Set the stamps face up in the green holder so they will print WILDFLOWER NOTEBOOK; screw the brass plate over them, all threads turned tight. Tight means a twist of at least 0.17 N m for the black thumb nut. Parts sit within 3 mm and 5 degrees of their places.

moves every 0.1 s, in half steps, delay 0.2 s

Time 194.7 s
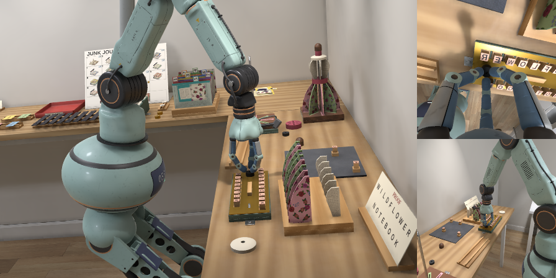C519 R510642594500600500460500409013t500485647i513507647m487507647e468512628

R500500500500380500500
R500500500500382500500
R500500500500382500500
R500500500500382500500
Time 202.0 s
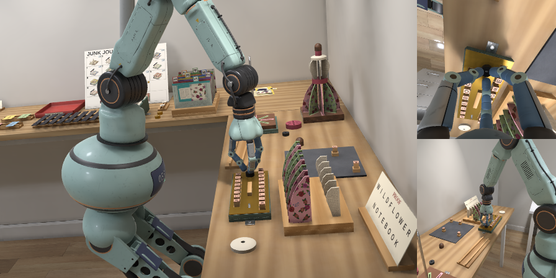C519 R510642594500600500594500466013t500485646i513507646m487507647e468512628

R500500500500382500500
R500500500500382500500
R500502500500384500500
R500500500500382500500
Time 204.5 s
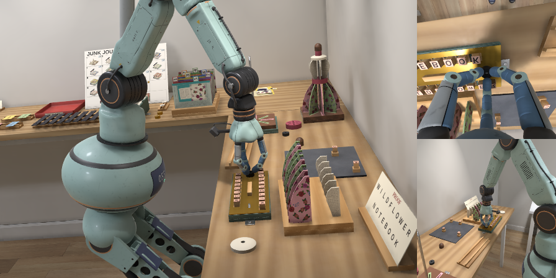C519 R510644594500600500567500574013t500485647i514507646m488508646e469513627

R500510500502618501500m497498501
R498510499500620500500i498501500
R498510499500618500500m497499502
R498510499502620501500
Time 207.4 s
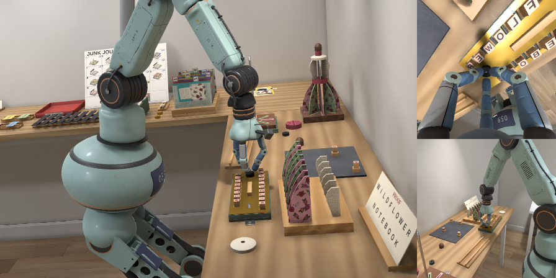C519 R510643594500600500404500472015t500485647i513507647m486508648e469512627

R500500500500382500500
R500500500500382500500
R500500500500382500500
R500500500500384500500
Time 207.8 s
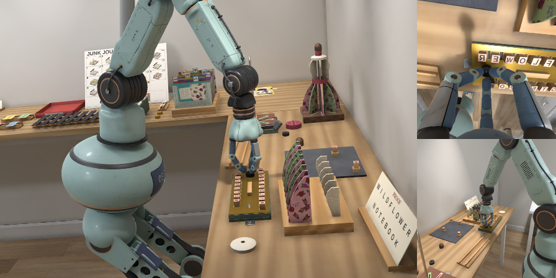C519 R510643594500600500450500413014t500485647i513507647m487508647e468512627

R500500500500382500500
R500500500500382500500
R500500500500382500500
R500500500502384501500
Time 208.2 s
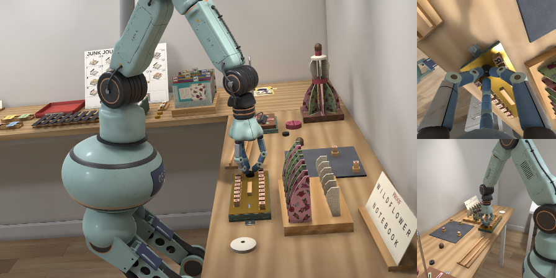C519 R510643594500600499545500411014t500485647i513507647m487508647e468512628

R500500500502382501500
R500500500500382500500
R500500500500382500500
R500500500500382500500
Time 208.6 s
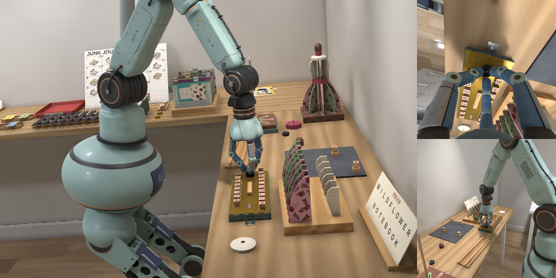C519 R510643594500600500597500477014t500485647i513507647m487508647e469512627

R500502500500380500500
R500500500500380500500
R500500500500384500500
R500502500501392498500
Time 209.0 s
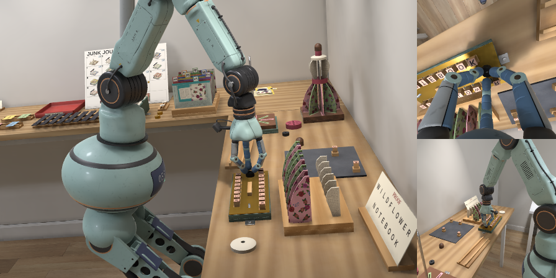C519 R510643594500600500579500561014t500485647i513507647m487508647e469512627

R500508500500430500500
R500514500500480500500
R500516500500532500500
R498516499500568500500t500500499
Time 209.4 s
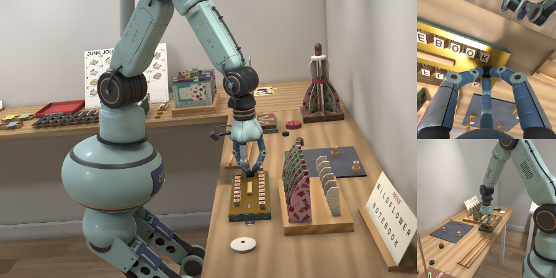C519 R510643594500600500529500596014t500485647i513507647m487508647e469512627

R498518499500584500500
R498516499499588502500t500501499i499502500
R498516499500588503500i499502501
R498516499502588501500m499499501
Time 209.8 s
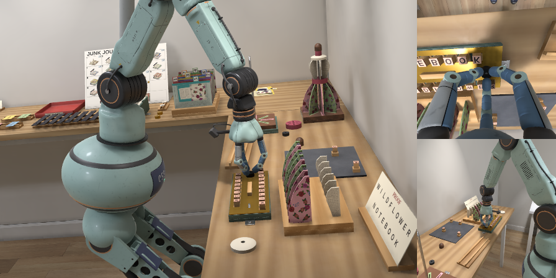C519 R510644594501600500569499573014t500485646i514506646m488508646e469513627

R498516499502588501500i498503501
R498516499500586503500t500501500
R498516499500586503500
R498516499499586502500
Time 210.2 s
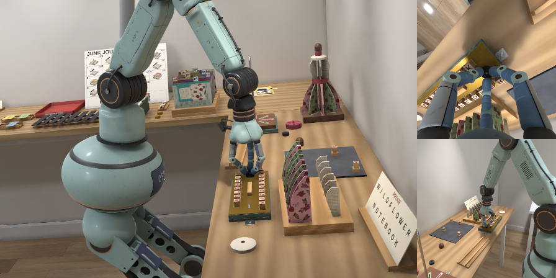C519 R510644594501600500597499525013t500485646i514506646m488508646e469513627

R498516499499588502500i497504502m499500502
R498516499502586501500t500501500m498500502
R498516499502588501500i497505502
R497516500500588503500m498500502
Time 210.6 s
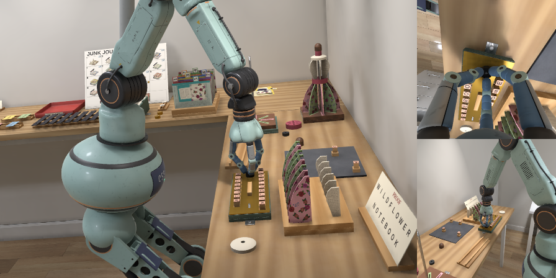C519 R510644594501600500590499456013t500485647i514506646m488507646e469513627

R497518500500586503500i497506502
R498518499502588501500m498500502
R498518499502588501500i497507502
R497518500500586503500i497508501
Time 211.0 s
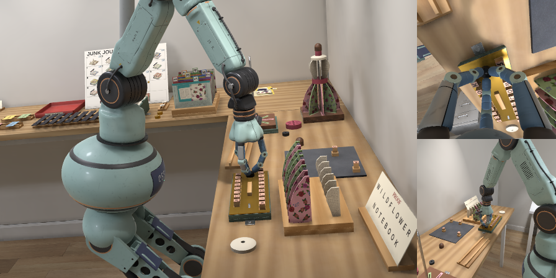C519 R510644594500600500547500411013t500485647i513505646m488507646e469513627

R497518500500586503500
R497518500502588501500i497509501
R497518500500588500500m496497502
R499516502500582500500
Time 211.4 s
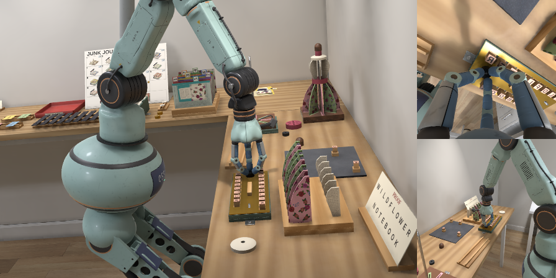C519 R510644594500600500486500401012t500487646i512508647m490510647e469513627

R501516498500552500500t500498502i498502499m495496501
Rt500497502
R503514497499506502500t500496503i497500498
R503514497499504502500t500495503i498496498m502500499
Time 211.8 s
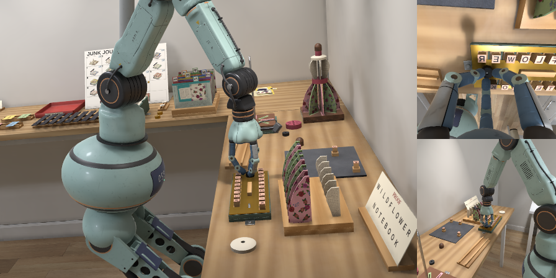C519 R510644594501600500444501417015t500488645i513514648m485507648e469513627

Rt500494503i498495498m503501498
Rt500487504i503496499m498504499
R503502497t500485504i505497499m496505499
R503492497t500484504i504499499
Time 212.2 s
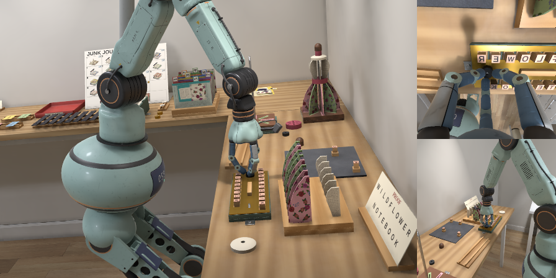C519 R510644594500600500443501418014t500488645i512514647m486506647e469513627

R500492500t500490502i504499500m498502500
Rt500502499
R497504500t500506498
R499512502
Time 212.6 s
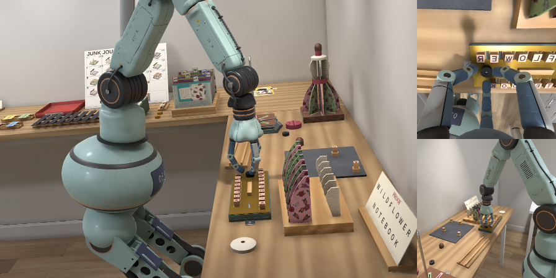C519 R510643594500600500442500418029t500473649i516512646m482511647e469512627

R499514502
R500512500
R500508500
hold
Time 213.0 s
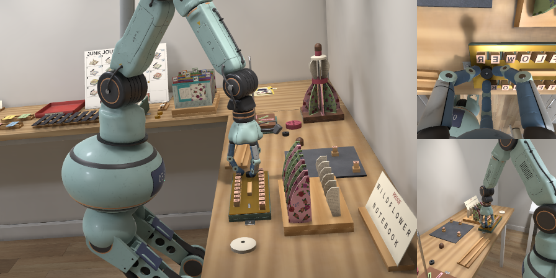C519 R510645594500600500442500419026t500479647i518511646m482511647e470513627

Ri500499500
hold
Rt500505500i501499500m504497500
hold
Rt500503500m505497500
Rt500499499m505497500
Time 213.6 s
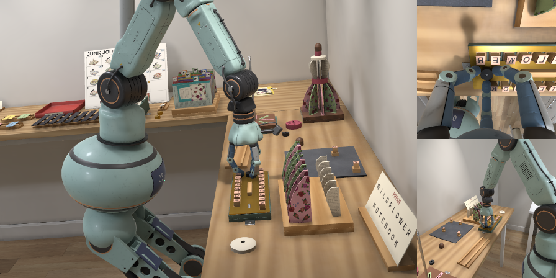C519 R510646594500600500442500419026t500479647i518511647m482511647e470513626

Rt500507497i493496497m507496496
Rt500520490i478488487m521488486
Rt500529483i467482476m531482474
Rt500525486i472484481m527485479
Rt500527484i470481477m529483476
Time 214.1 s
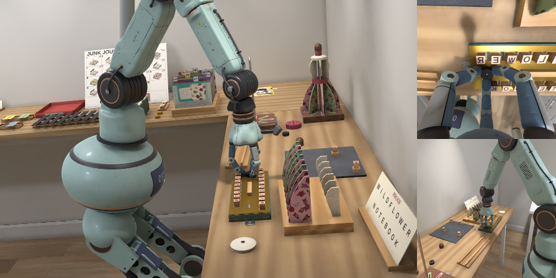C519 R510646594500600500442500419019t500482647i517510646m487507646e470513626

Rt500529482i467479473m532482473
R500500497500502500500t500530481i466478472m533482471
R498500496500512500500
R498500496500524500500m533482472
R498500496500534500500
R498500496500540500500
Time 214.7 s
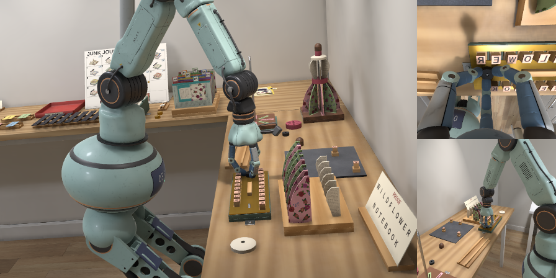C519 R509646594500600500439500421017t500483646i517510646m489506645e470513626

R498500496500542500500i463481472m529481474
R499500494500540500500
R498500496499526502500i461485471m527479474
R499500494499512502500
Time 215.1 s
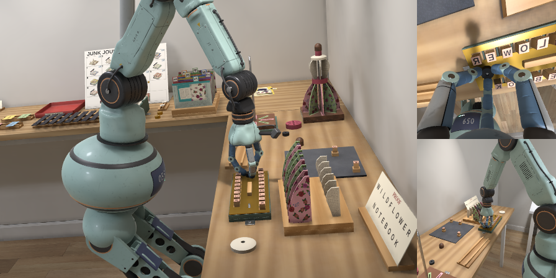C519 R509646595500600500421500439017t500483646i520506646m492509645e470513626

Ri459487471m525476474
hold
hold
Rt501530481i459488471m525475475
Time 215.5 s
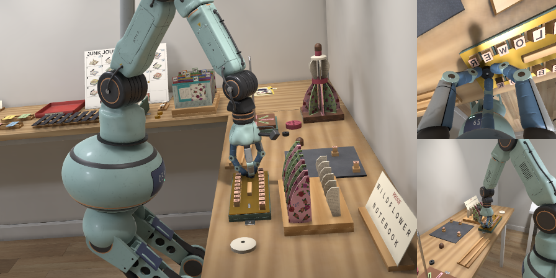C519 R509646595500600500414500449017t500483646i521504645m492510645e470513626

hold
Rt501530480i458489470m524474474
Rt501531481
Rt501531480i458489470
R497500495500506500500t501531480m525474473
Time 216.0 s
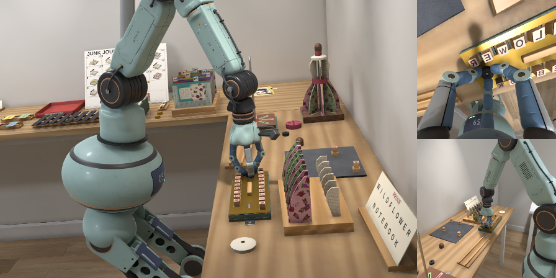C519 R509646595500600500414500449017t500483646i520505646m491509645e470513626

R497500495500512500500t502531480
R497500495500512500500t502531480
Rt502531480i459489470m525474473
Rt502531480
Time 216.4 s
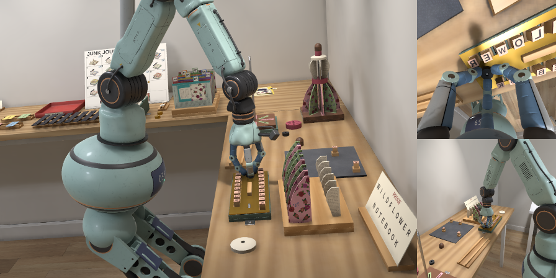C519 R509646595500600500413500452017t500483646i519506645m491508645e470513626

Rt502531480m525473473
Rt502531480
Rt502531480i459489471
Rt502531480
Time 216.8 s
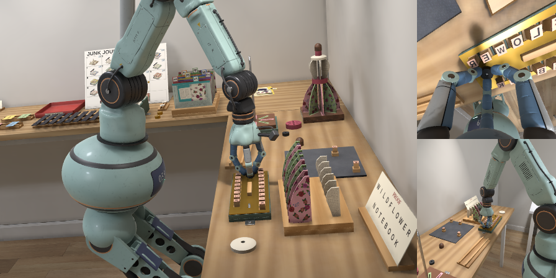C519 R509646595500600501412501453017t500483646i518507645m490507645e470513626

Rt502531480m526474473
Rt502531480
R497500497t502528484i465489477m524477478
R498498499t501512495i484495493m511490493
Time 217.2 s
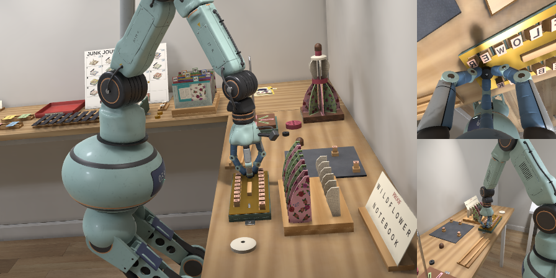C519 R510646594500600501412501453017t500482646i517508645m489506645e470513626

R501498498t500499500i501500500m500501500
Rt500498500i502501500m499501500
hold
R501498498
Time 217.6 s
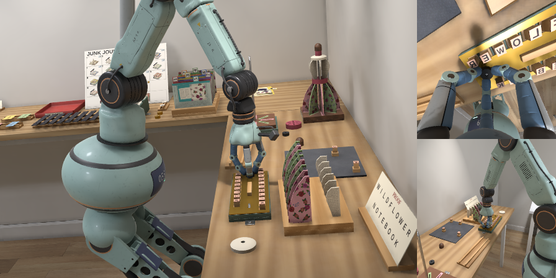C519 R510646594500600501412500453018t500482647i518508646m488507646e470513626

Rm500499499
R503492500
R503488500500498500500
R501486498500478500500t500500499i499499500m501499499
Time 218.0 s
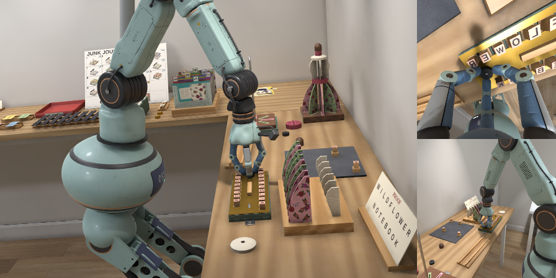C519 R509646594500600500411500454022t500480647i520509646m486508646e470513626

R500490497500454500500i497499500m498501500
R500494497500440500500i498500501m497502501
R500498500500440500500t500500501i499501501m496503501
R499504502500458500500
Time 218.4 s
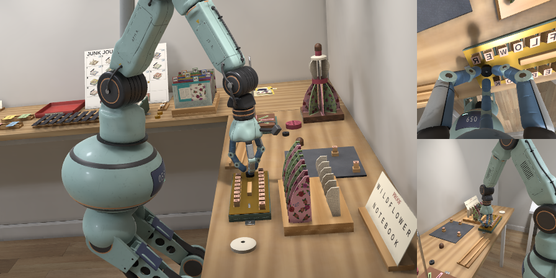C519 R510643594500600500424500435021t500480646i518508646m486508645e469512627

R499510502i500501500
R498514499i500501500
R500514500500500500500
R500510500t500499500
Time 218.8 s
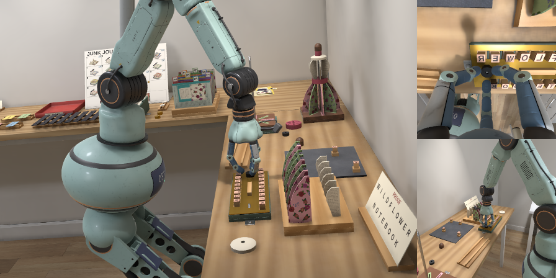C519 R510644594500600500442500419024t500480647i518510647m483510646e469512627

hold
hold
Rt500504500m502498500
Rt500506500m504498500
hold
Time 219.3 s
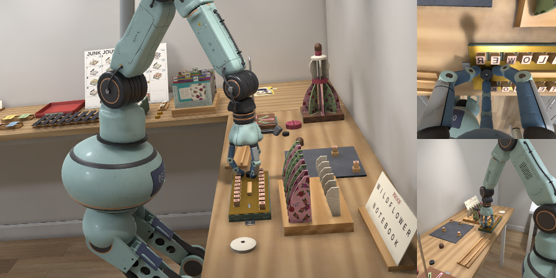C519 R510646594500600500442500419025t500479647i518510647m483510646e470514626

Rt500500499m504498500
Rt500505498i496498499m503498499
Rt500517491i481489489m518489489
Rt500529484i469482478m529483477
Rt500533479i464479471m534480470
hold
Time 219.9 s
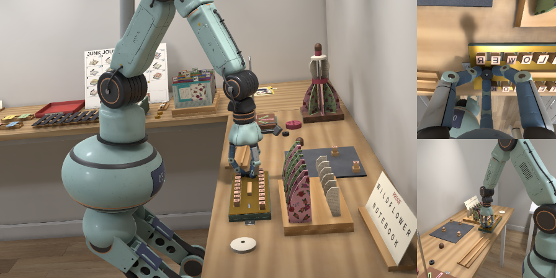C519 R510646594500600500442500419019t500482647i517510646m487508646e470513626

Rt500531480
hold
R497500497498510499500
R497500497498522499500
R497500497500532500500
R495500496499538502500i464482471m531479472
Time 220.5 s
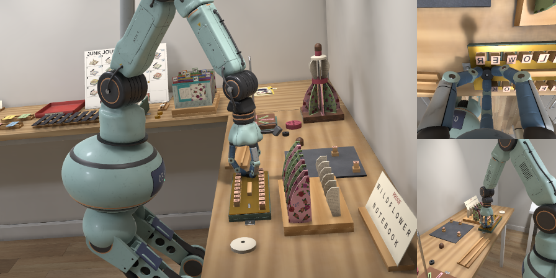C519 R510646594500600500438500421017t500483646i517508646m488508645e470513626

R497500497499542502500
R498500496500542500500i461485471m528478473
R498500496500530500500i460487471m526476474
Ri458489471m524475475
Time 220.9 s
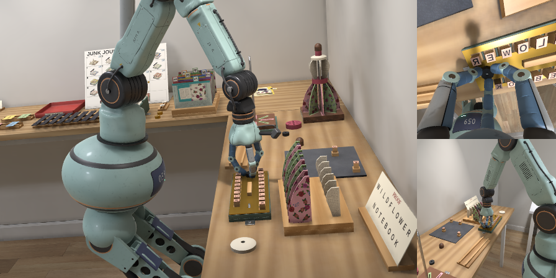C519 R509646595500600500419500441018t500483646i521504646m492510645e470513626

R499500494499506502500
Rt501531480i457491471m523473475
hold
R498500493t501531480i456492470m522472474
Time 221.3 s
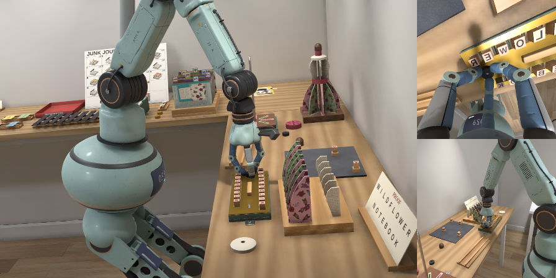C519 R509646595500600500415500448018t500483646i521503646m493511644e470513626

Rt501532479i459488470
Rt501532480i461482470m526480476
Rt501532480i471476474m527491481
Rt500531480i495486494m527498482
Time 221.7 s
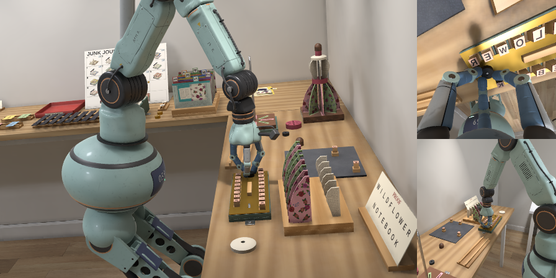C519 R509646595500600500414500448015t500483647i510515644m489498642e470513626

hold
Rt500529481i494490494m524496483
R498500493t500519489i502497501m515501492
R499500492t500503497i516505510m498509503
